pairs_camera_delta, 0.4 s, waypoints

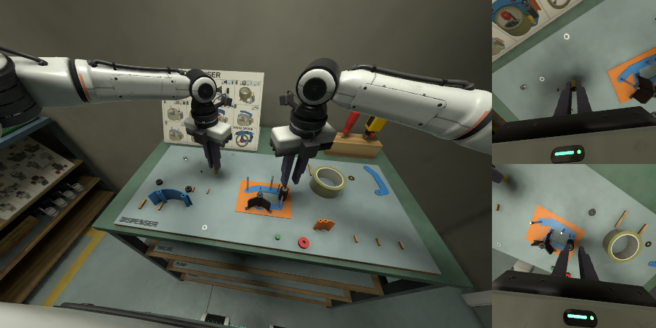R 123 44 460, 1 70 71, 98 -15 14, 22. L -107 3 561, -1 70 71, 88 34 -33, 12. Base. Head 8 45. Camera 464, 0 -70 -71

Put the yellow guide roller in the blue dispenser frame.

R: position x=+86 y=-21 z=+10 rotation rx=-0.4 ry=-1.8 rz=-1.6 grip=+52 | L: position x=+14 y=-39 z=-52 grip=-4 | base forward=+0 left=+0 turn_left=+0.0
